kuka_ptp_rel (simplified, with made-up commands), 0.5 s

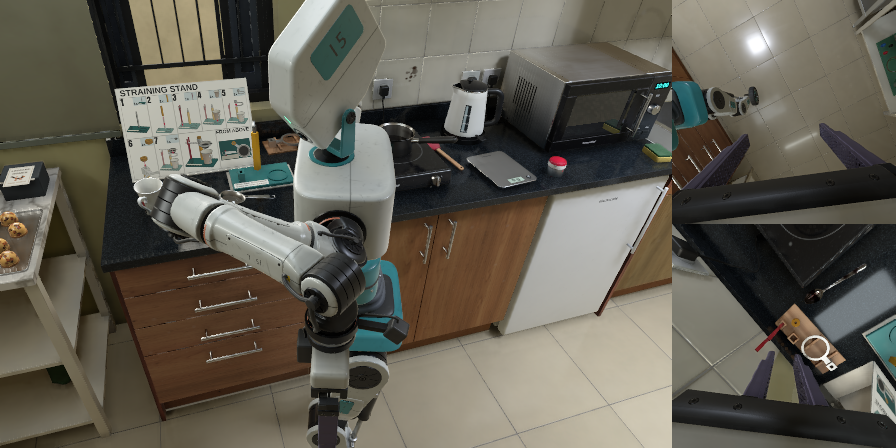R joints 11 135 -66 64 -30 64 145, 152 -809 1130, 6 -24 -97, 49 85 -18, 35. L joints 125 14 55 118 49 93 36, 55 520 1172, 0 0 -100, 0 100 0, 128. Torso joints 397. Base. Camera 55 937 1850, 0 -79 -62, -100 -2 3

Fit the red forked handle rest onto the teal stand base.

R: PTP_REL {A1 -1.55, A2 -6.07, A3 -4.67, A4 -15.24, A5 7.53, A6 5.25, A7 23.96}
L: PTP_REL {A1 -0.07, A2 0.02, A3 0.12, A4 0.10, A5 0.10, A6 -0.10, A7 -0.02}
SET_torso({t1 0.8})
